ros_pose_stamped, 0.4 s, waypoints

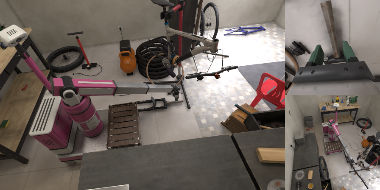R 936 386 111, 3 0 -100, -5 -100 0, 56. Camera 519 -916 1775, -1 65 -76, 99 -10 -9
pose: {position: {x: 0.9356, y: 0.3859, z: 0.1112}, orientation: {x: -1.000, y: 0.023, z: -0.014, w: 0.000}}
gripper: {position: 0.0560}

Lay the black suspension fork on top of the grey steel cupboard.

pose: {position: {x: 0.9421, y: 0.3840, z: 0.0227}, orientation: {x: -1.000, y: 0.024, z: -0.014, w: 0.004}}
